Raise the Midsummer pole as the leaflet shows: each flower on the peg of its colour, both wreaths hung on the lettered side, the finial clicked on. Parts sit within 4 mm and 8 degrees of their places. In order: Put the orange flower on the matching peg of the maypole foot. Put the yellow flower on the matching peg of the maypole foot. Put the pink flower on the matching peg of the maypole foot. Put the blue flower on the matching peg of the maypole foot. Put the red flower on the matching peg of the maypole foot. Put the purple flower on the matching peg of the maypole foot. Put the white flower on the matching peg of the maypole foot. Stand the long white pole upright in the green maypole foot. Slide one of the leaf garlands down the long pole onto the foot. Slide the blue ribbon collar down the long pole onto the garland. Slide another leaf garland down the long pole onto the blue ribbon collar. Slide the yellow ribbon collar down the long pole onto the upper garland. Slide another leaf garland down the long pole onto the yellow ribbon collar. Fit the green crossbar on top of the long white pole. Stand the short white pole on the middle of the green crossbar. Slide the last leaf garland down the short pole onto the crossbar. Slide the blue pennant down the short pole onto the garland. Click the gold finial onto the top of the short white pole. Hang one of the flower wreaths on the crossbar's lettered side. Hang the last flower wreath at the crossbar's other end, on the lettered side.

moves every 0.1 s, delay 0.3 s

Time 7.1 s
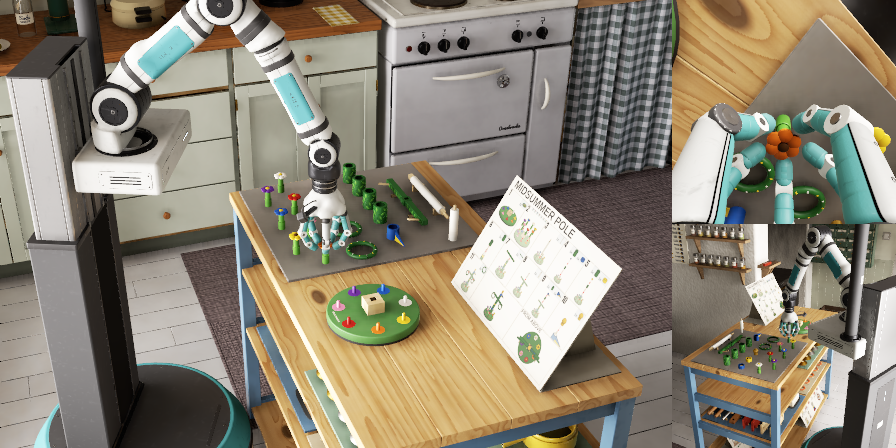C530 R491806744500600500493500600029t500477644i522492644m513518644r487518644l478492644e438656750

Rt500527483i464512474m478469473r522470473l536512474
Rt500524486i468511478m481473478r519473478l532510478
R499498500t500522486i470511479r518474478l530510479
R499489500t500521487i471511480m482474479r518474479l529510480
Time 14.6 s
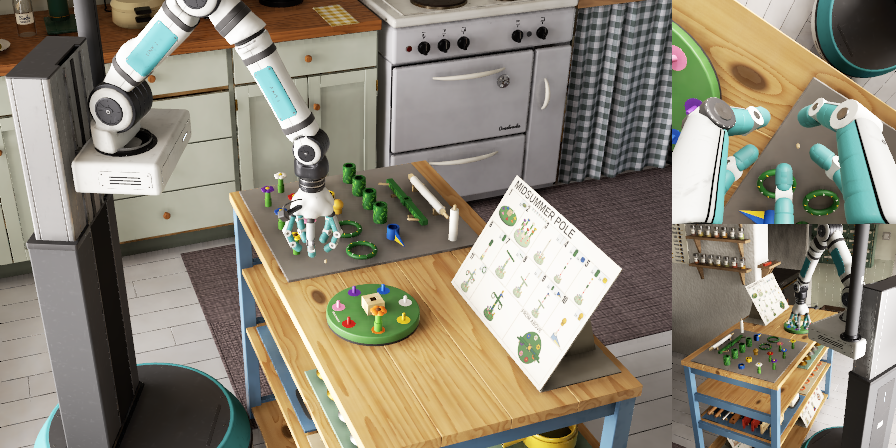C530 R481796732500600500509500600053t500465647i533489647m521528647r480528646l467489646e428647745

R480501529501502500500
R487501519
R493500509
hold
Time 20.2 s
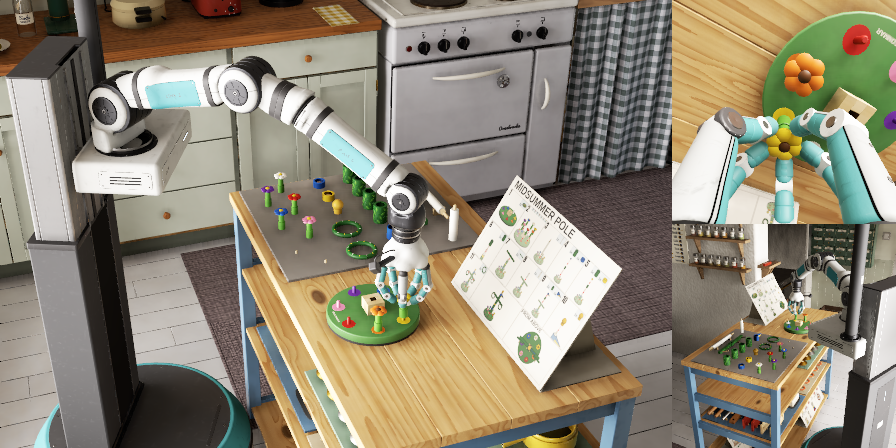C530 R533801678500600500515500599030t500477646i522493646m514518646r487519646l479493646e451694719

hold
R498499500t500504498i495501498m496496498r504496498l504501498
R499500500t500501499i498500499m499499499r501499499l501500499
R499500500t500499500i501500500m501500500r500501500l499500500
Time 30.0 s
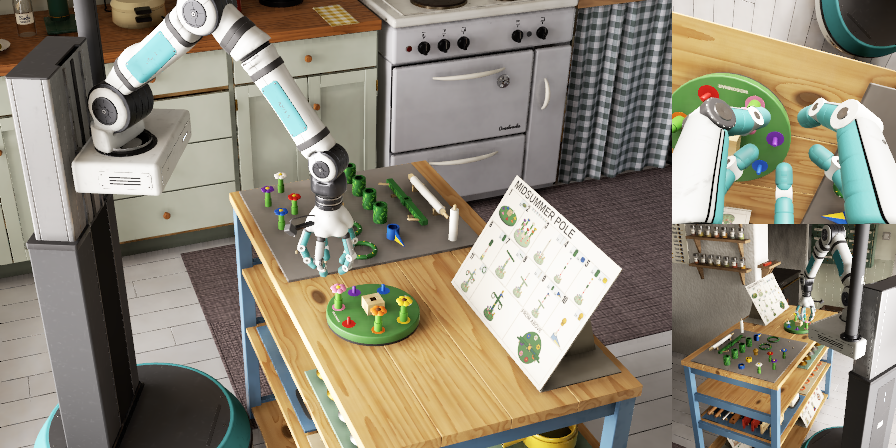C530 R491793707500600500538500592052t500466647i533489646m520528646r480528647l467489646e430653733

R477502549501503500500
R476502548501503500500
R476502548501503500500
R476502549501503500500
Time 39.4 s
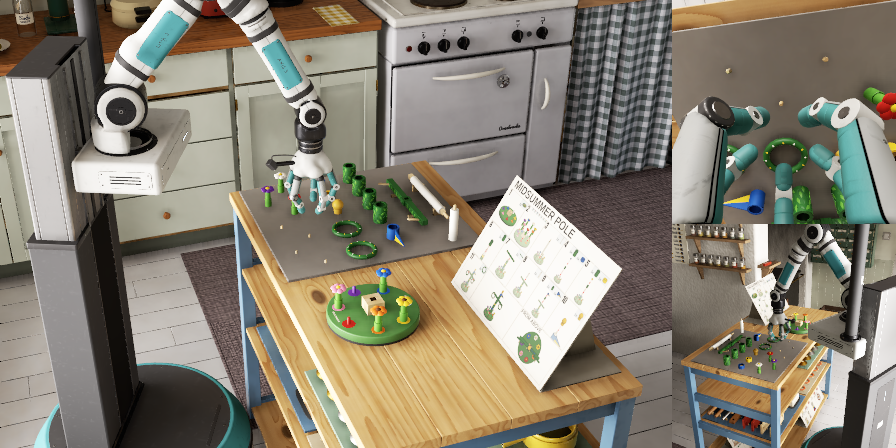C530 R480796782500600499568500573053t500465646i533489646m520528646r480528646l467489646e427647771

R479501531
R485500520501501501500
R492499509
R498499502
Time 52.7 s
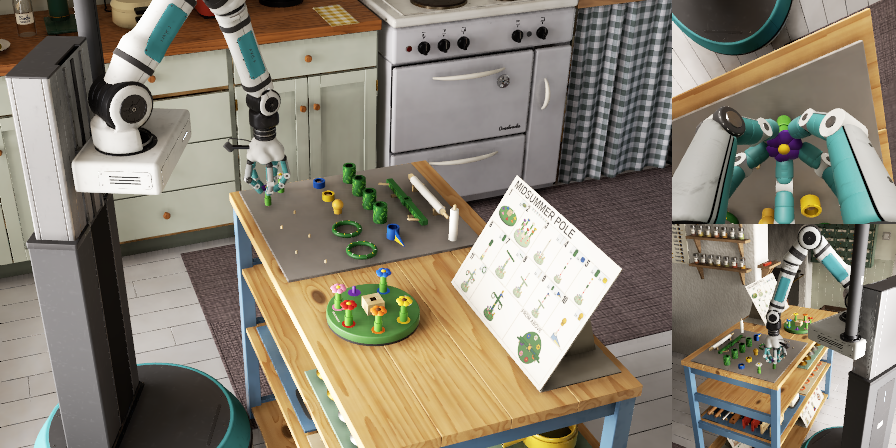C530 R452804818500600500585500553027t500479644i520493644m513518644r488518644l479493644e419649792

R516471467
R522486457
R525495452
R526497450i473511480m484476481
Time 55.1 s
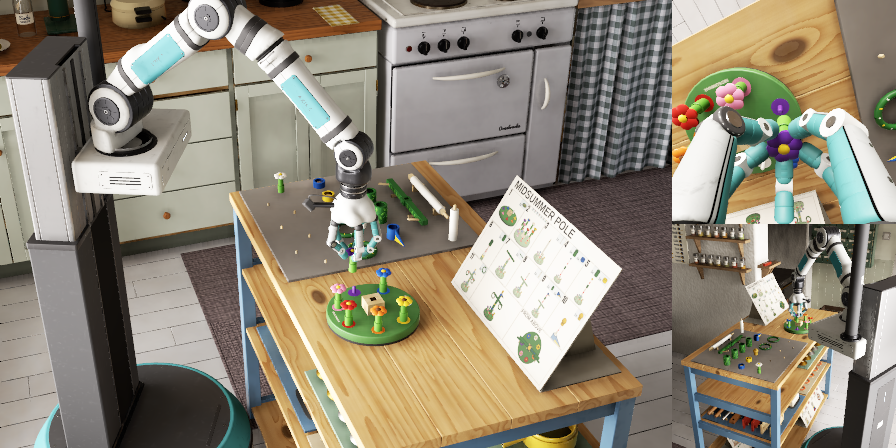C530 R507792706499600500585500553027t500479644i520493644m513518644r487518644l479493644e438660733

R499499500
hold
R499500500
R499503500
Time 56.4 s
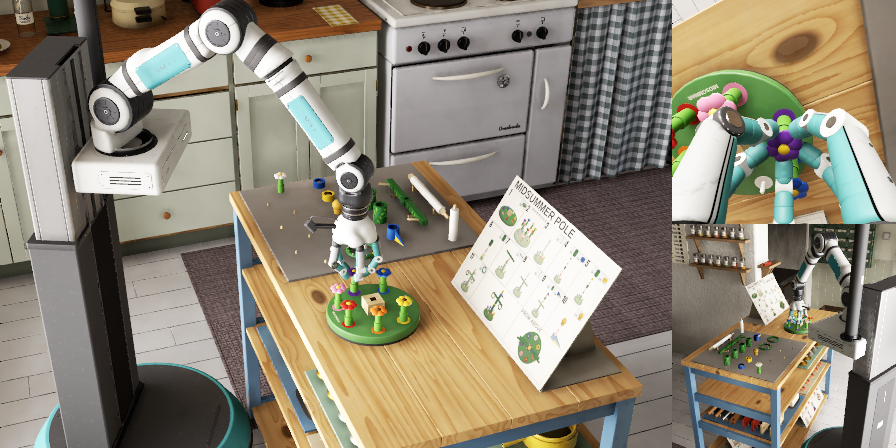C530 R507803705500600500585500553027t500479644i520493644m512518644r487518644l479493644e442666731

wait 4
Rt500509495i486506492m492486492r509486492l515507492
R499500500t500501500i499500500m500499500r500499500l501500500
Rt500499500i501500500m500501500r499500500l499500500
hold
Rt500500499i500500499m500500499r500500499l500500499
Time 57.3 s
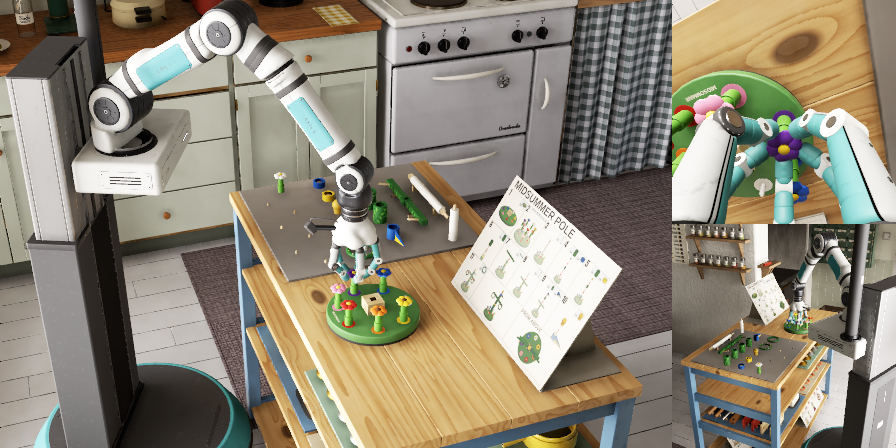C530 R507803706500600500585500553028t500478644i521493644m513518644r487518645l479493644e442666731

Rt500499499i500500499m500500499r500500499l500500499
Rt500495500i505499500m503503500r497504500l496499500
R499498500t500489501i510497501m506508501r494508501l491497501
R499491500t500491502i511497502m507508502r494508502l490497502
R499484500t500494502i507498502m504506502l493498502
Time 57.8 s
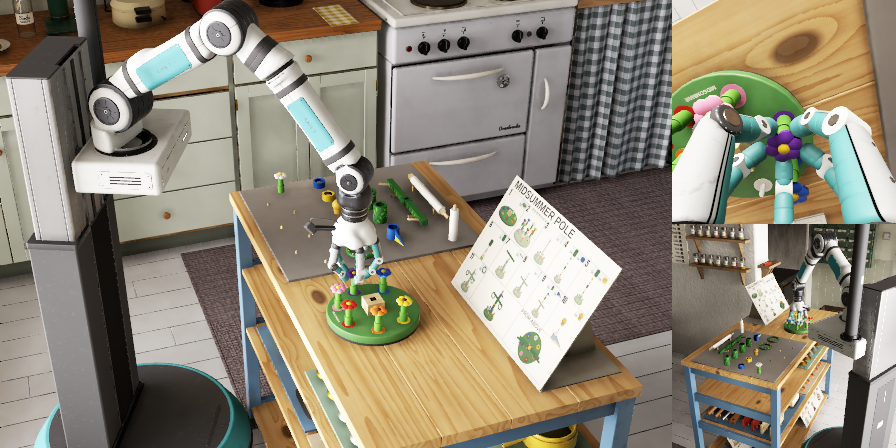C530 R507803706500600500585500553032t500476644i523492644m514520644r486520645l477492644e442666731

R498479502
R496478506m501501501
R490486521500501500500t500499500
R484495536500502500500
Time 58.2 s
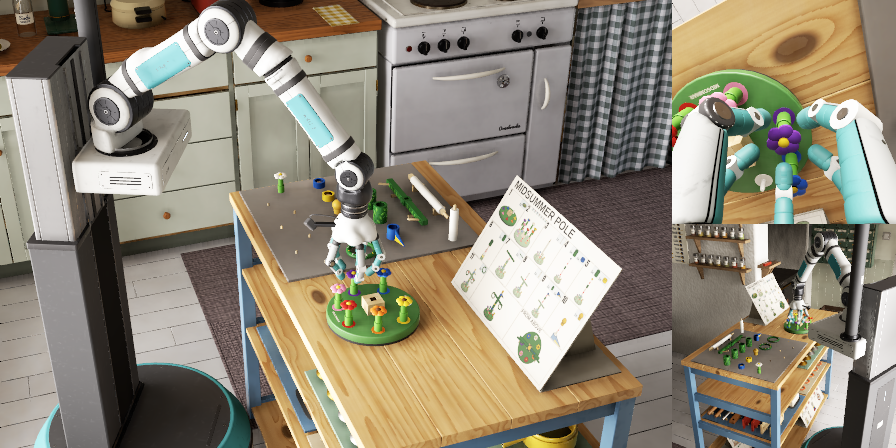C530 R507798706500600500585500553052t500466646i533489646m520528646r480528646l467489646e440662732

R480499545500502500500
R479500547501502500500
R479500548501502500500
R479501547500502500500
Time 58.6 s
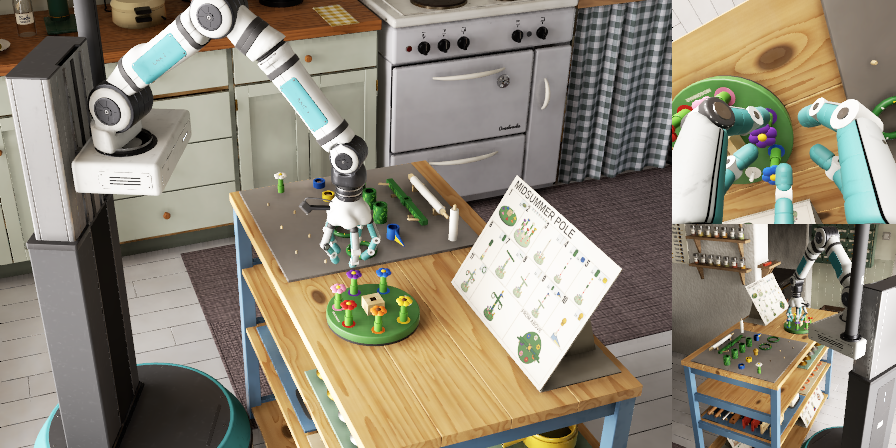C530 R503794717500600499586500551054t500465646i533489647m521528647r480528646l467489647e436655740

R478501547500502500500
R478501547501502500500
R479501547501502500500
R479500547501503500500
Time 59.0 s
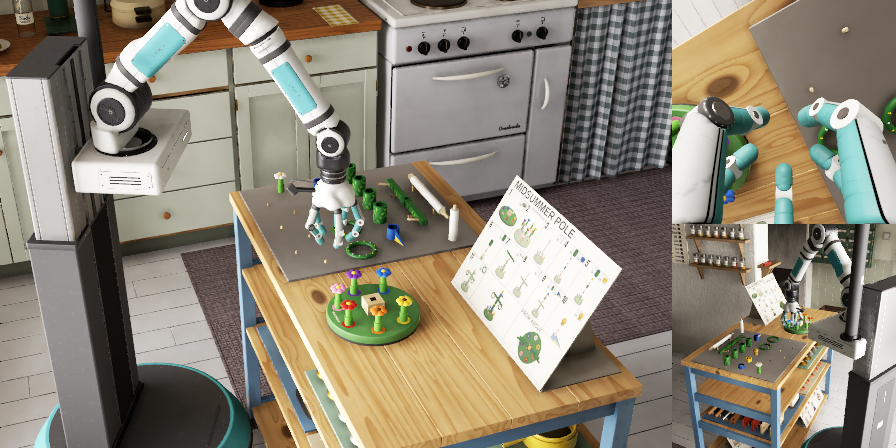C530 R494794739500600499588500548054t500465646i533489647m521528647r480528646l467489647e432650750

R479500547
R478501546501502501500
R478501546500502501500
R479500547500502500500
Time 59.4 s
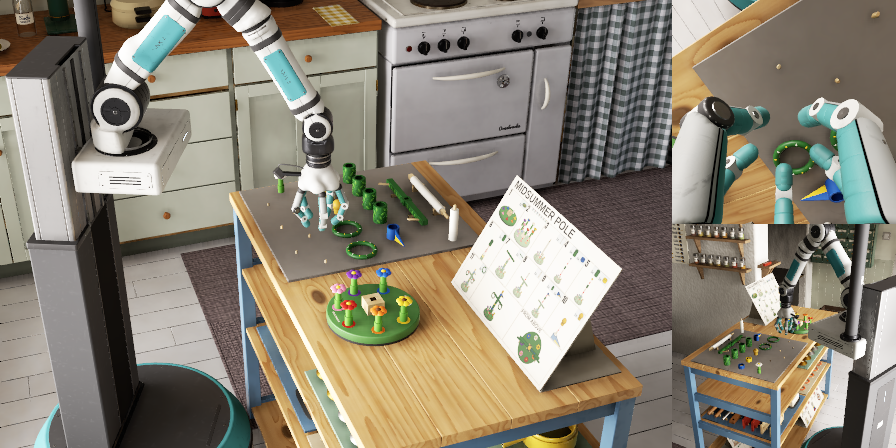C530 R486795761501600499589500545054t500465646i533489647m521528647r480528646l467489647e429647760

R479500547501502500500
R479501546501502500500
R479501546501502500500
R479501547501503500500
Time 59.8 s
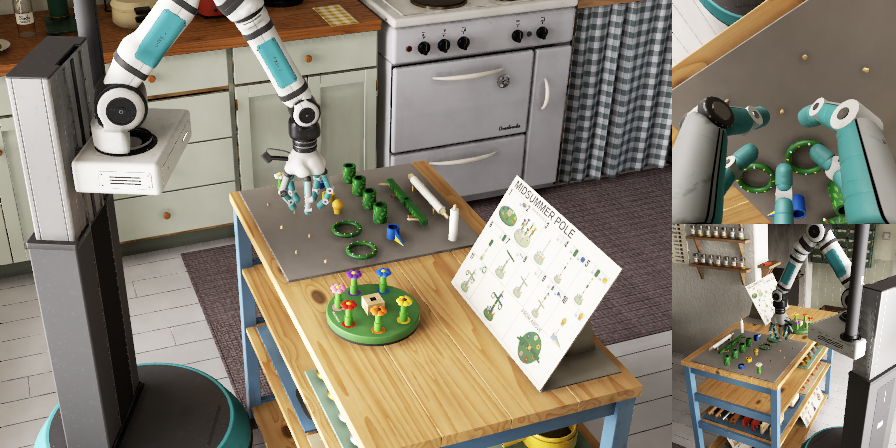C530 R477796782500600499591500542054t500465646i533489647m521528647r480528646l467489647e425646771

R478501547
R479501547501502500500
R479501547501502500500
R479501546501502501500
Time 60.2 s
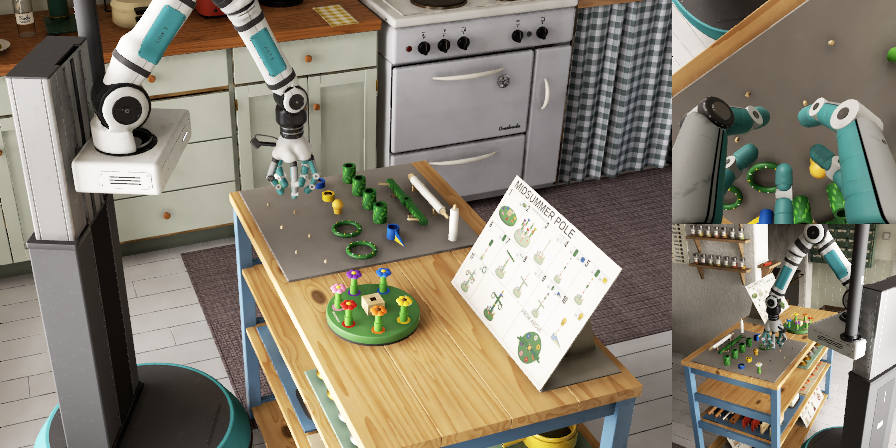C530 R469796804501600499592500539054t500465646i533489647m521528647r480528646l467489647e421646782

R480500545501502501500
R481500541501502500500
R485500532501502500500
R490500521
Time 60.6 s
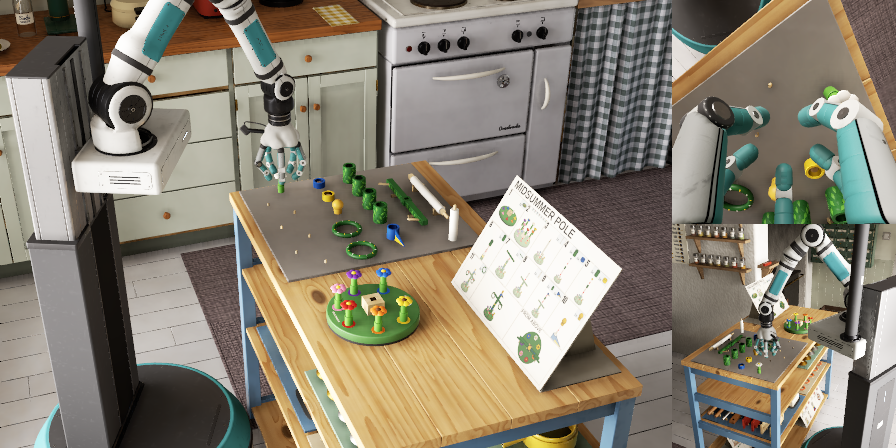C530 R460797825500600499593500536054t500465646i533489647m521528647r480528646l467489647e418648793

R495499509
R498499502
hold
hold
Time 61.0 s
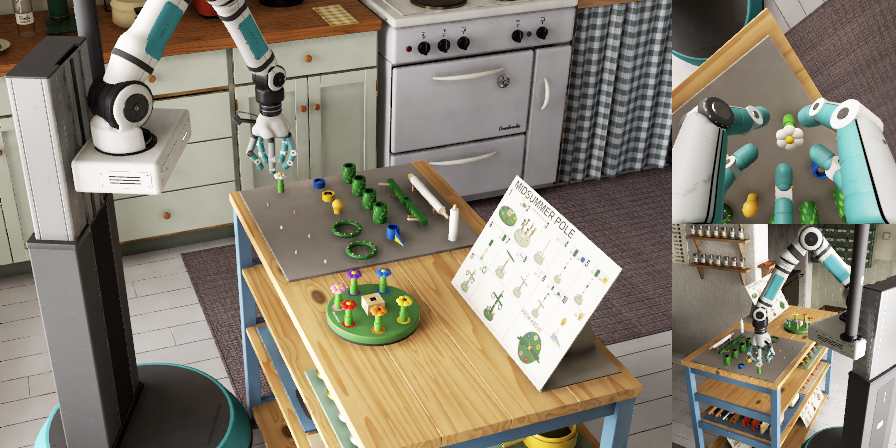C530 R455798838500600499594500534054t500465646i533489647m521528647r480528646l467489647e415650798

hold
hold
R500499499
hold
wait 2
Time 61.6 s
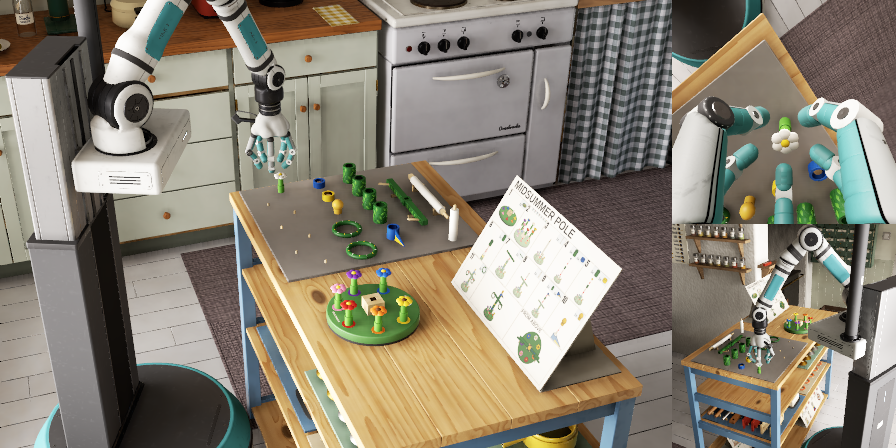C530 R455798839500600500594500534054t500465646i533489647m521528647r480528646l467489647e415650798

R508506497t500503500i497501500m498497500r502498500l503501500
R515514496t500506500i493502500m496494500r504495500l507502500
R512519496t500509500i490503500m494492500r506492500l510503500
R506518498t500509500i495502500m497495500r506492500l505502500
R501511498t500504500i495502500m496495500r503496500l505502500
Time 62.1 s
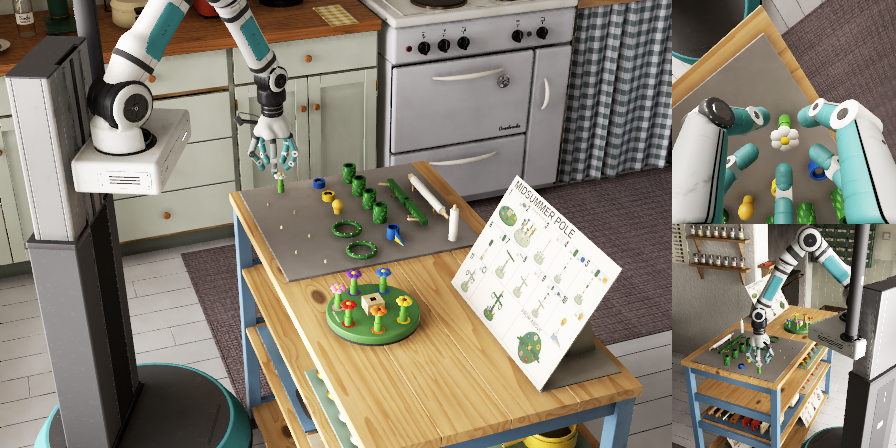C530 R459801838500600500594500534049t500468646i531490647m519526647r481527646l469490647e419653799

Rt500499500i498500499m499498499r500499499l502501499
Rt500505498i490503496m494492496r505493496l510503496
Rt500501500i499500500m499499500r501499500l501501500
Rt500502499i497501499m497497499r502498499l504501499
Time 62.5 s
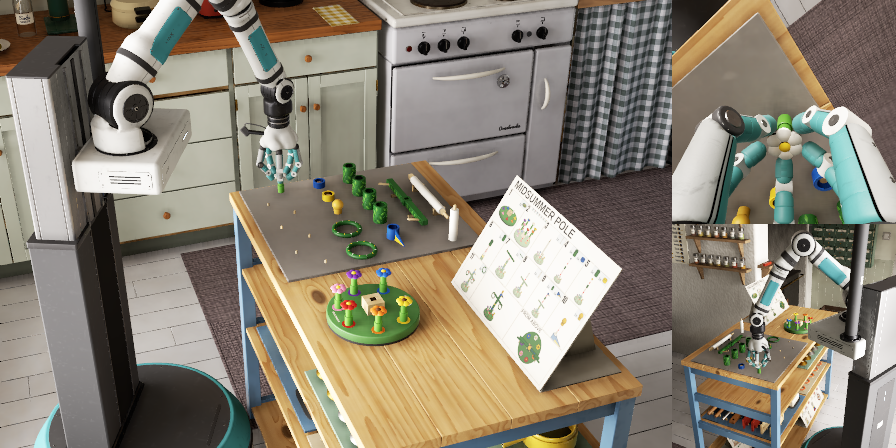C530 R460806837500600500594500534034t500474646i524492647m515520647r486520646l476492647e422656801

Rt500509496i487504493m491488493r508489494l513504493
Rt500516491i477507486m486480485r513481486l523507486
R499497500t500515492i478507487m486481486r513482487
R499488500i480507488m487483488r512484489l520507488
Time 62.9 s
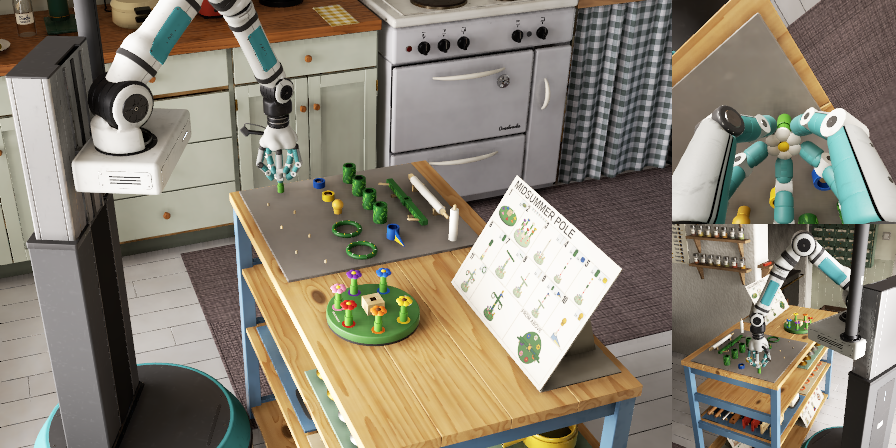C530 R460806837500600500594500534030t500476646i522493646m513518646r487518645l478493646e422656801

R500476498i479507488m487483488r513484489l521508488
R504465490t500515492i478507487m486482487r513484488l521508487
R509461480
R517471468
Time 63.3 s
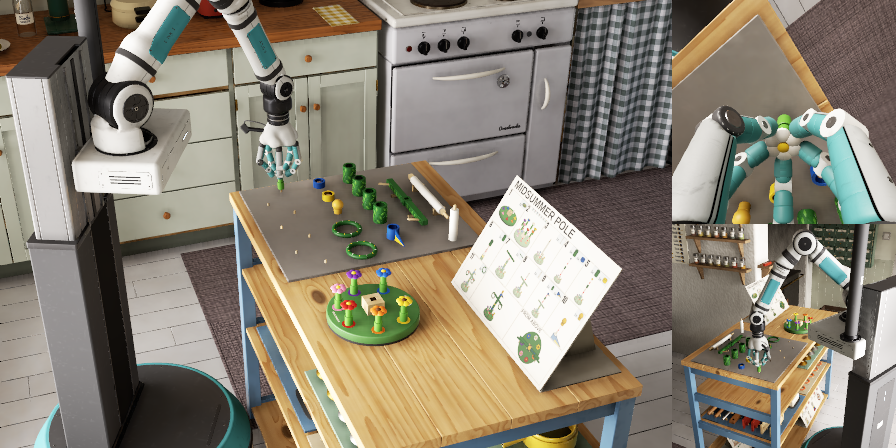C530 R461801837500600500594500534028t500477645i521493645m513517645r487517645l479493645e419653799

R523486457
R527495452
R527497451
R526497452
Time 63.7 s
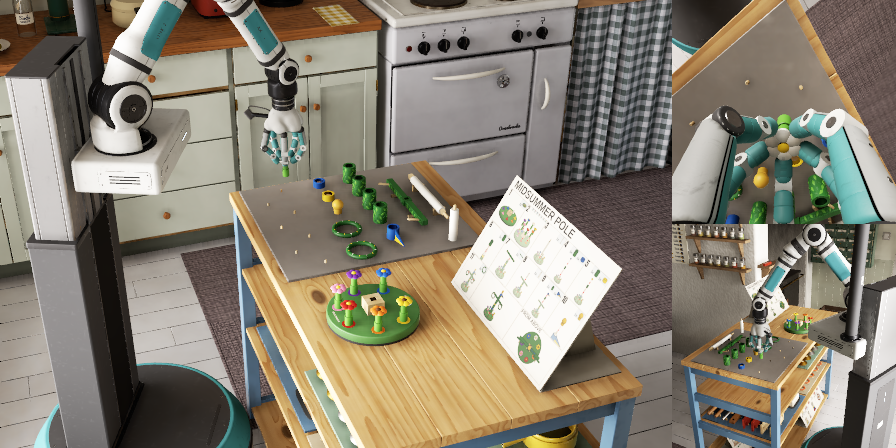C530 R467789824500600500594500534028t500477645i521493645m513517645r487517645l479493645e417645787

R526497452
R527497451
R526497451
R526497452
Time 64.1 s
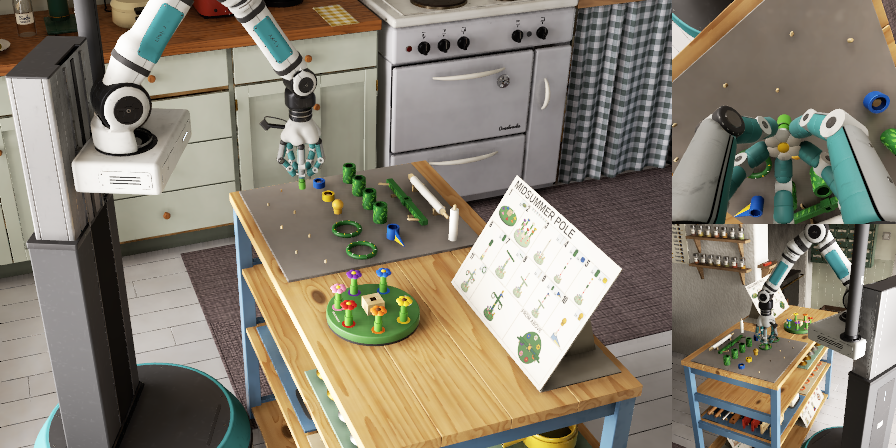C530 R479788802500600501594500534028t500477645i521493645m513517645r487517645l479493645e422645777

R527497452
R526498451
R526497451
R527497452
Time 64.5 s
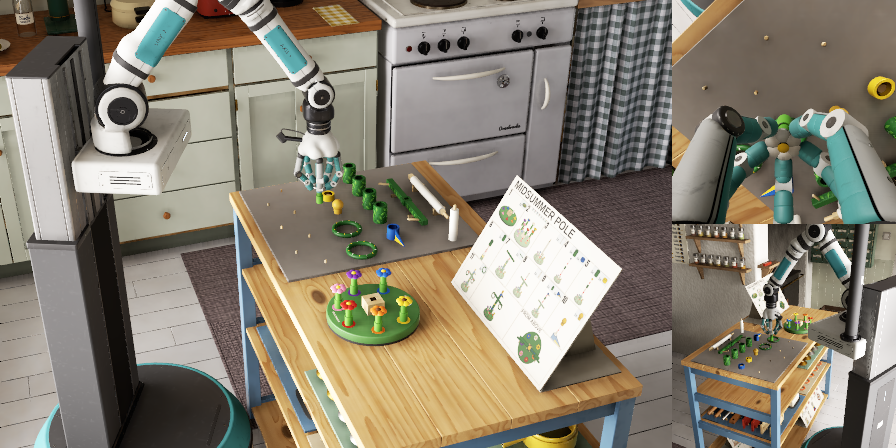C530 R491787780500600500594500534028t500477645i521493645m513517645r487517645l479493645e427646767

R526497452
R526497452
R526497452i478506487r514484488l522507487
R527497452
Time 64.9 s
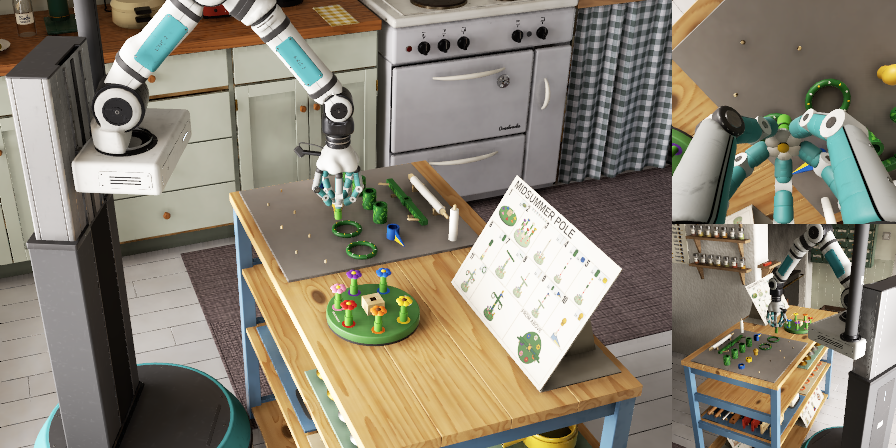C530 R502786759500600500594500534028t500477645i521493645m513517645r487517645l479493645e432650758

R527497451
R526497451
R526497452
R526497452
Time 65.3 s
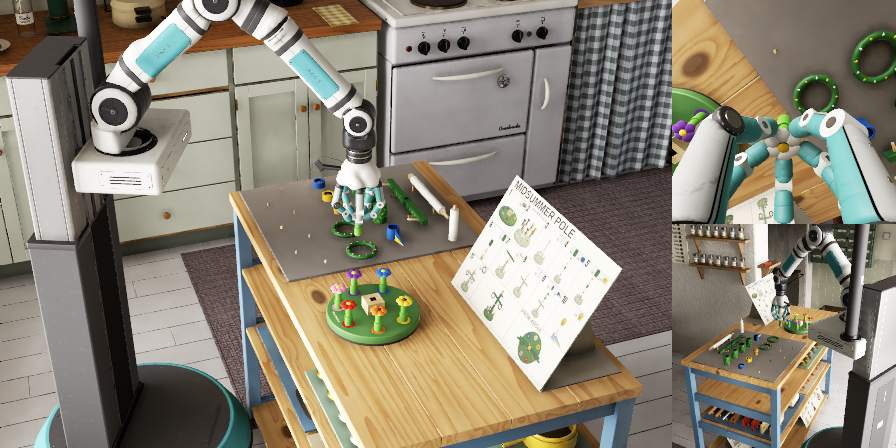C530 R514785737500600500594500534028t500477645i521493645m513517645r487517645l479493645e438656748

R526497452
R526497452
R526500453
R523510459
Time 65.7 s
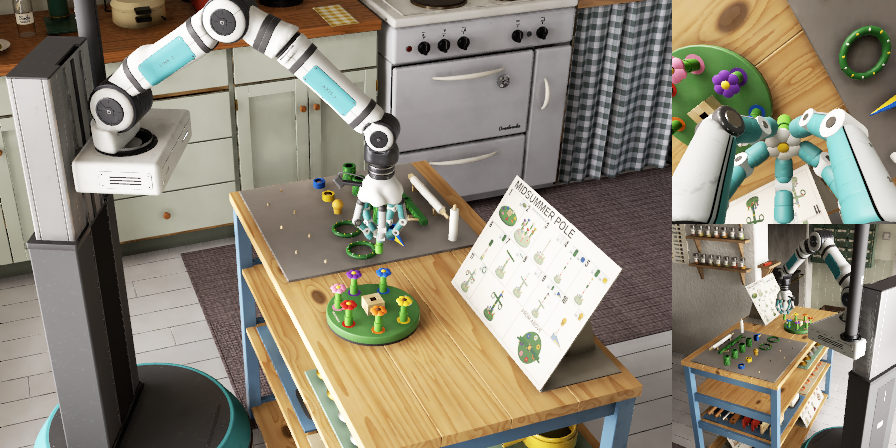C530 R525784715500600500594500534028t500477645i521493645m513517645r487517645l479493645e444665738

R517521467
R509524481
R503521494
R500511500
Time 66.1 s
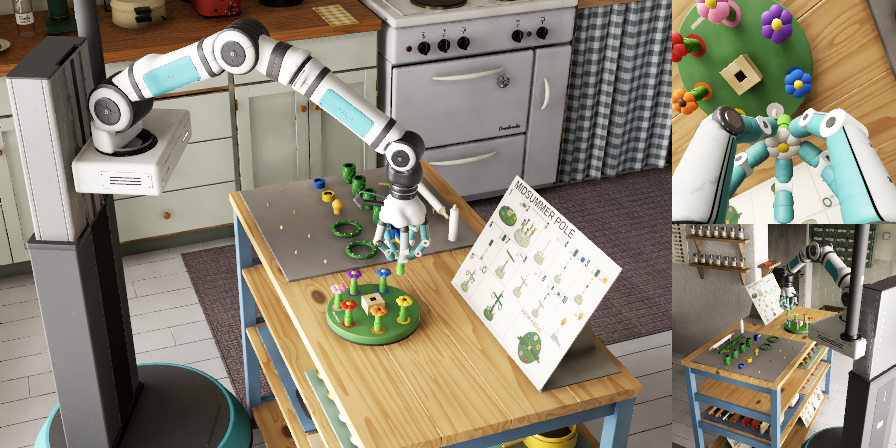C530 R535789696499600500594501534028t500477645i521493645m513517645r487517645l479493645e450680729

R498503501m485483487l522506487
hold
hold
hold
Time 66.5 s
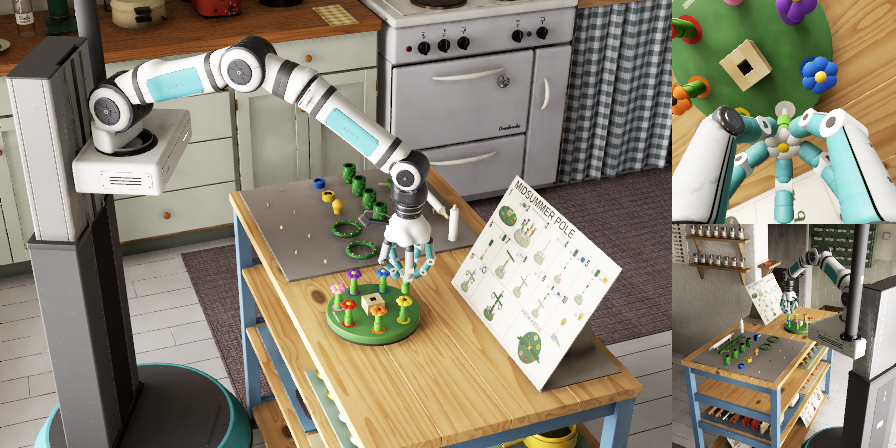C530 R536795695500600500594500534028t500477645i521493645m513517645r487517645l479493645e452684727

hold
hold
R499499501
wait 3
R499501500
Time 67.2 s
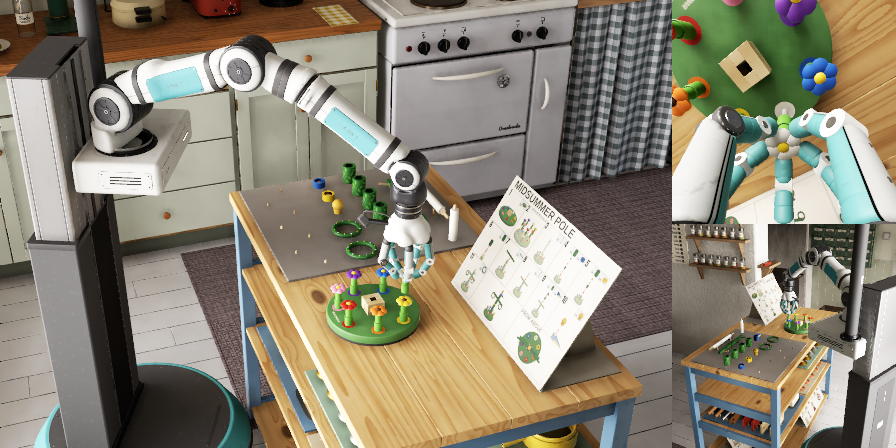C530 R536795695500600500594500534028t500477645i521493645m513517645r487517645l479493645e452684728

R499504500
R499508500
R499511500
R499512500
R499511500
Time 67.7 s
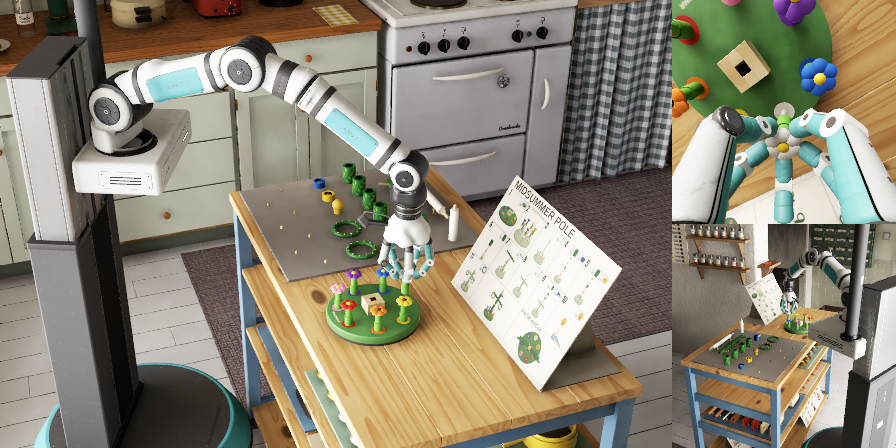C530 R536797695500600500594500534028t500477645i521493645m513517645r487517645l479493645e452685727

R498506500
R499501500
R499499500
hold
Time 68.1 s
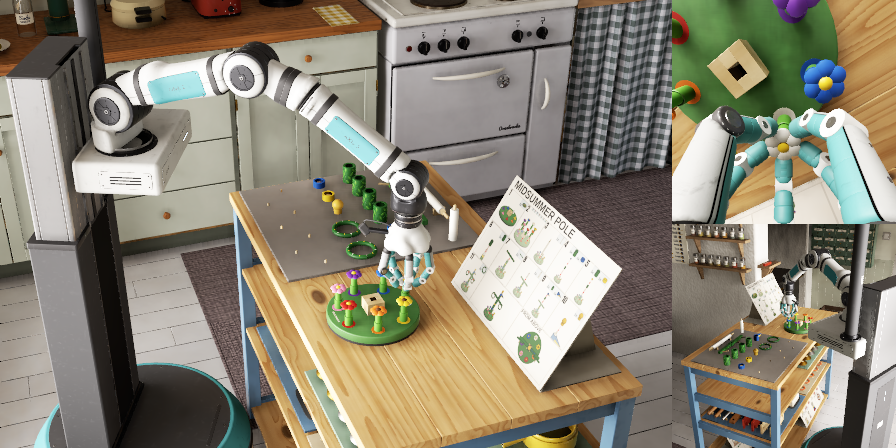C530 R536802695500600500594500534028t500477645i521493645m513517645r487517645l479493645e453688727

Rt500511495i483504491m489487491r511488492l517505491
Rt500504498i494502497m496495497r504496497l506502497
R499500500t500499500i501500500m500501500r499500500l499500500
hold
Rt500499500m500500499r500501500
Ri500500499m500500499l500500499
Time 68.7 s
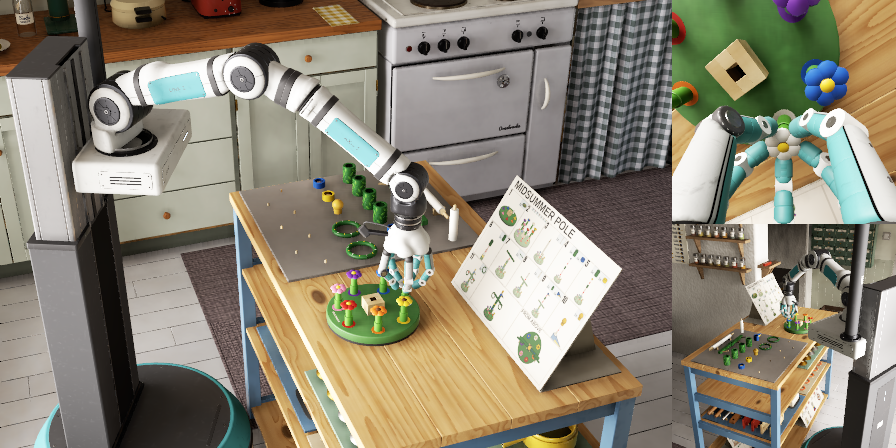C530 R536802695500600500594500534029t500476645i522493645m513518645r487518645l479493645e453688727

Rt500497500i502499500m502502500r499502500l498499500
Rt500493500i507497500m505507500r496506500l493497500
R499498500i508497501m505507501r495507501l492497501
R499492500t500496501l494498501
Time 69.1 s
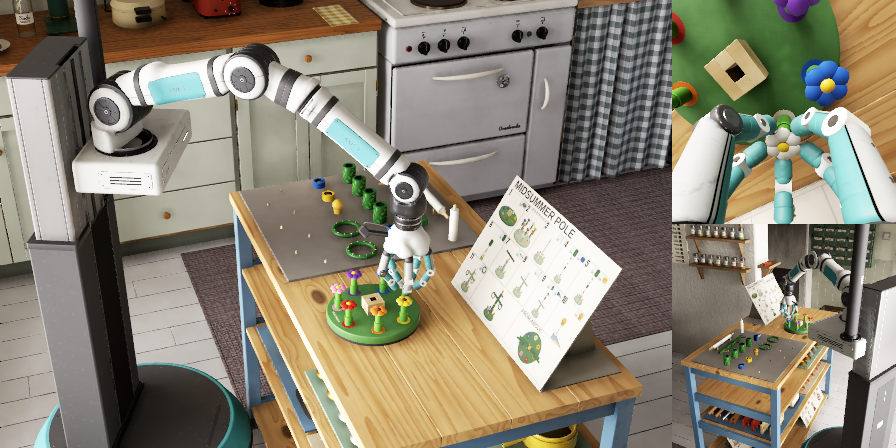C530 R536802695500600500594500534033t500475646i523493645m514519645r486519645l477492645e453689727

R499485500t500498501
R499481500
R498480500l499500500
R498481500
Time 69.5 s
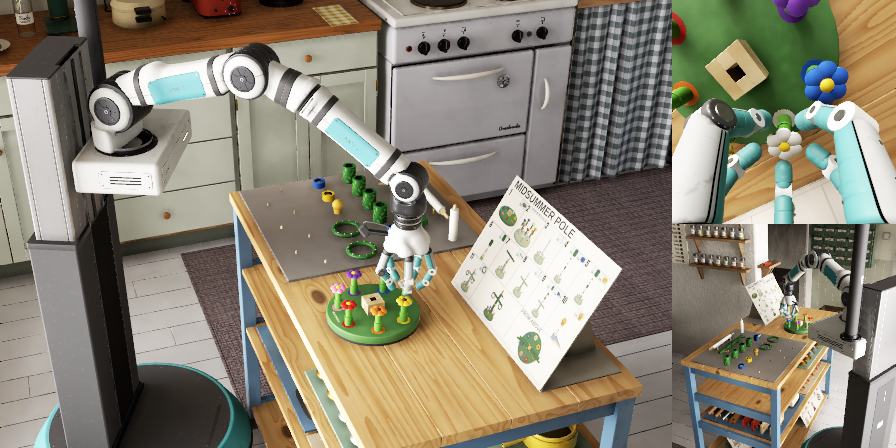C530 R536800695500600500594500534048t500468646i530490646m519525646r481525646l470490646e452687727

R499484500
R500490500
R499497500
hold
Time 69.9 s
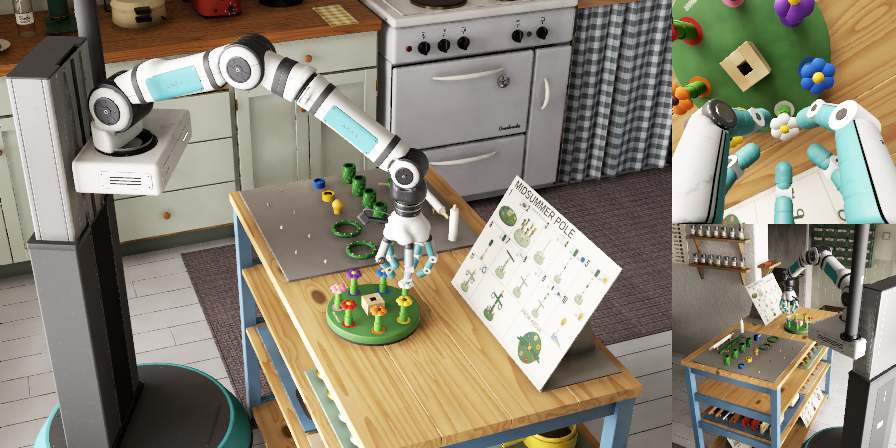C530 R536792695500600500594500534049t500467647i531490646m519526646r481526646l469489646e451682728

hold
Ri501500501m501501501r500501501l499500501
Rt500492503i513496504m505507503r495507503l487496504
Rt500474505i540487504m516522505r484522505l460487504
Rt500455503i565479492m525535503r475535503l436480493
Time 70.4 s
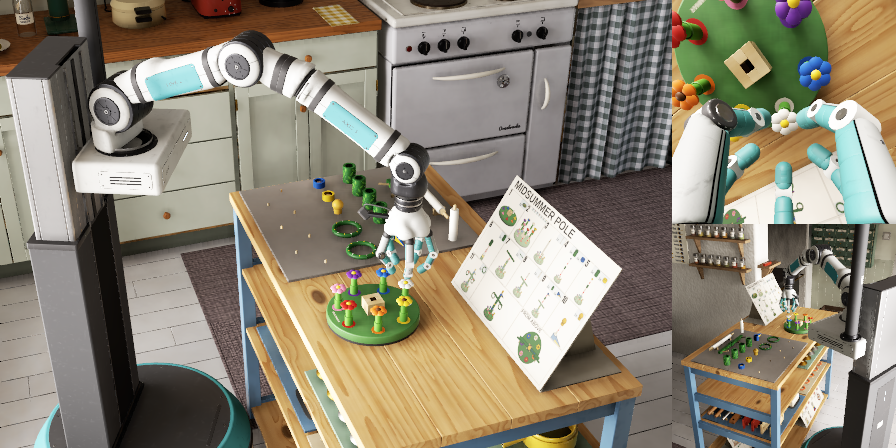C530 R536791695500600500594500534049t500467647i531490646m519526646r481526646l469489646e451682728

Rt500456498i566479481m526536498r474535498l436480482
Rt500468495m520528495r480527495l462488484
Rl483494490
Ri508497493l489496491
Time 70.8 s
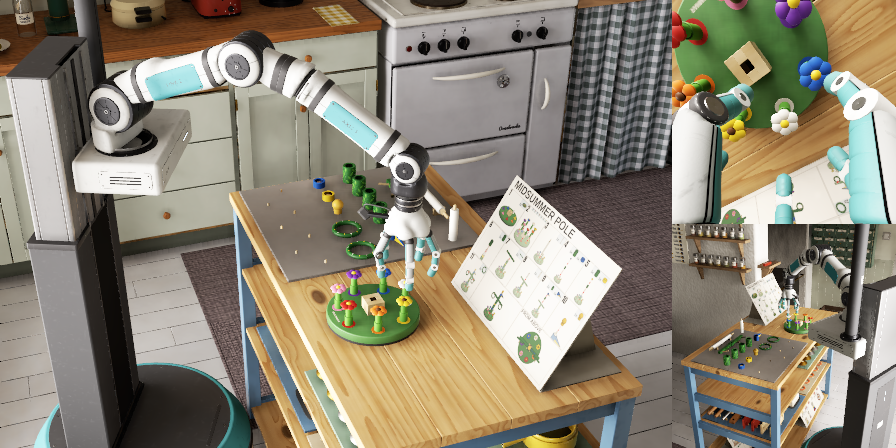C530 R536791695500600500594500534129t500425651i591470645m542558651r458558651l410471645e451682728

Rt500498499i504499496
R499499501t500505499m499499499r500500499
R499498510501501499500t500510500i502499498m497496500r503496500
R498496521502501498500t500512500m495493500r505494500
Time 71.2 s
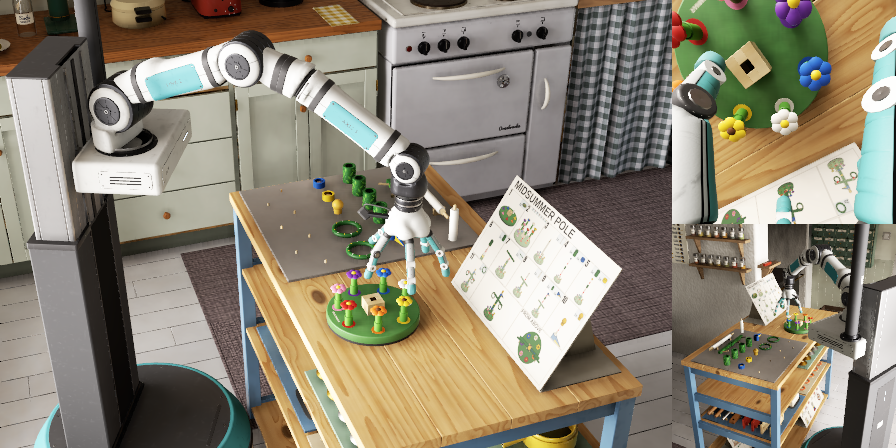C530 R536791695500600500594500534158t500410647i611464631m553573647r447572647l390464631e451682728

R497494535503500497500t500510500m494492500r506492500
R497493545503500496500t500507500m494492500r506492500
R497493550504500495500t500505500m494492500r506492500
R496493551504500496500t500504500m494492500r506491500
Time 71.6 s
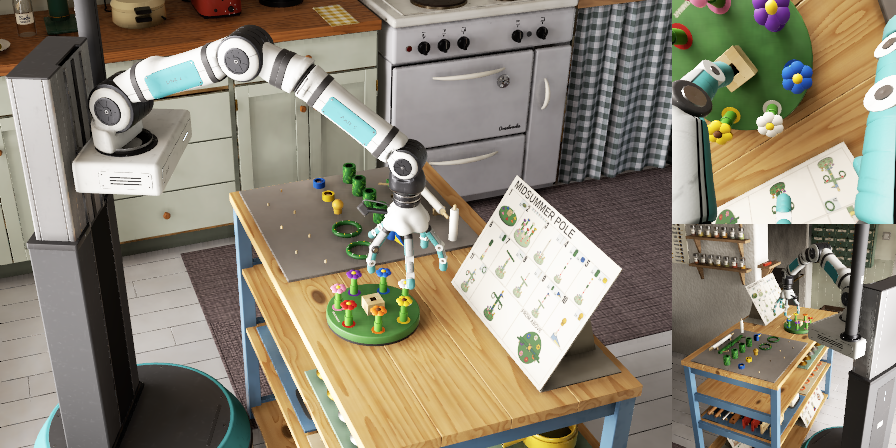C530 R536790704503600502594497533143t500423647i612464630m548565647r452566647l388463630e450677732

R496493551504500496500t500504500m494491500r506491500
R497493552505500495500t500505500m494491500r506491500
R497492552505500495500t500507500m494491500r506492500
R496492551504500496500t500507500m493491500r507491500
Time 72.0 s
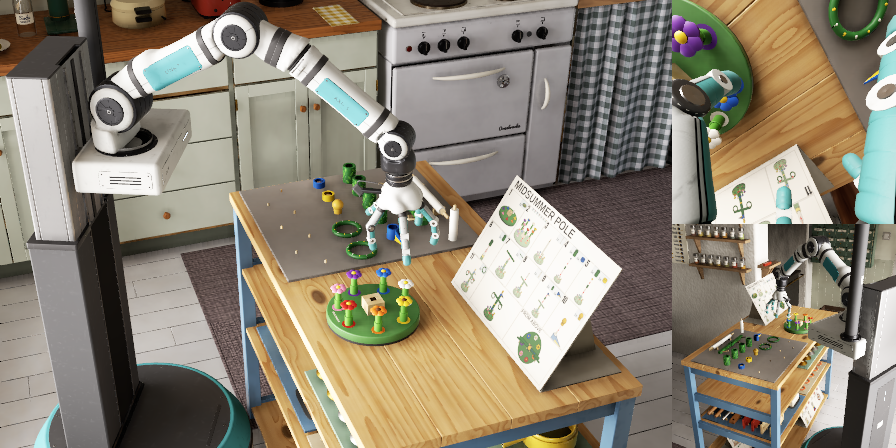C530 R536787727510599507594488532122t500429647i612463630m540555647r460555647l388463630e447668741

R496493551504500496500t500508500m493491500r507491500
R498495551505500496500t500508500m493491500r507491500
R502498550505500496500t500508500m493491500r507491500
R507502549504500497500t500507500m493491500r507491500
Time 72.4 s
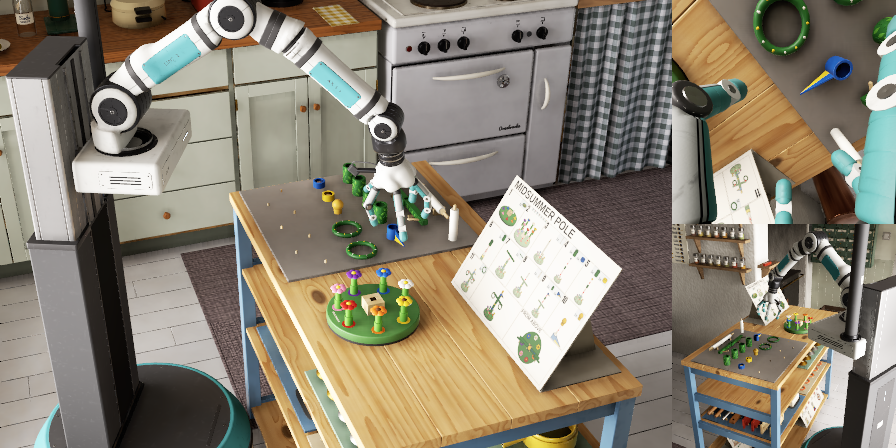C530 R535784750517598513593480531100t500437647i612463630m533545647r467545647l388463630e444662750

R515508547503500497500t500508499m493490499r507490499
R521513543t500510499m493490499r507490499
R526518538t500511500m493490500r507490500
R529521534501499499500t500511500m493491500r507491500
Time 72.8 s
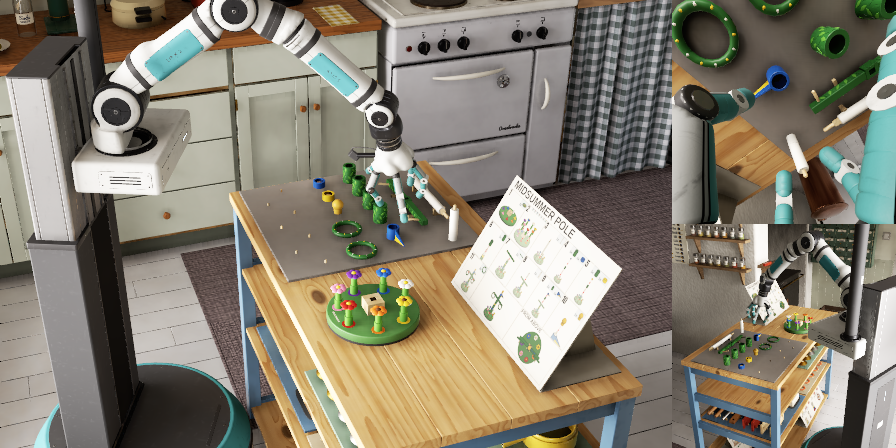C530 R540786773522596518592474530075t500447647i612463630m525534647r475534647l388463630e445664759

R529522531t500511500m497496500r503496500
R528521528t500511500m497496500r503496500
R521516522t500511500
R514510514t500503499m497496499r503496499
